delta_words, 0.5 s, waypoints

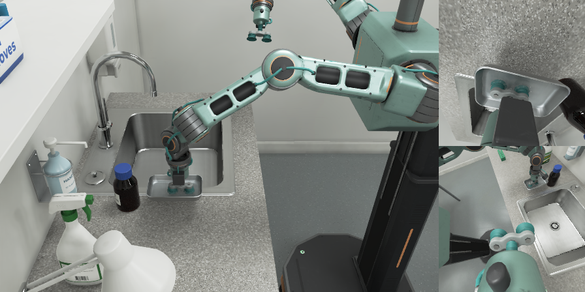R 132 482 1279, -10 71 -70, -99 -2 12, 40. L -106 802 907, 1 100 -1, -100 1 -1, 0. Camera 861, 0 58 82, 100 -1 0

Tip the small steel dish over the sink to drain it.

R right 1 near 1 tipaway 0 L left 10 up 10 away 120 cw 1
